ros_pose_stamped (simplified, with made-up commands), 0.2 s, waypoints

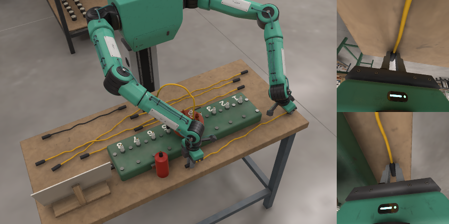R 734 -121 13, 1 -9 -100, 100 2 1, 15. L 687 465 15, -1 51 -86, -100 -2 0, 16. Base. Camera 1542 -560 1320, -63 27 -72, 44 90 -5
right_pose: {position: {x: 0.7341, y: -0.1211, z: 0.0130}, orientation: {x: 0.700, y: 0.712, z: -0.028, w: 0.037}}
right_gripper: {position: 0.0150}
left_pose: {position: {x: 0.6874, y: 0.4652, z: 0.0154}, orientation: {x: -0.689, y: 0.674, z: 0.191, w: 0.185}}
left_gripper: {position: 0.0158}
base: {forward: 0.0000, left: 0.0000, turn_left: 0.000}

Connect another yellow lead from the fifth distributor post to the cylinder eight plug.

right_pose: {position: {x: 0.7352, y: -0.1191, z: 0.0234}, orientation: {x: 0.707, y: 0.706, z: -0.020, w: 0.036}}
right_gripper: {position: 0.0000}
left_pose: {position: {x: 0.6876, y: 0.4646, z: 0.0245}, orientation: {x: -0.694, y: 0.673, z: 0.185, w: 0.177}}
left_gripper: {position: 0.0000}
base: {forward: 0.0000, left: 0.0001, turn_left: 0.000}
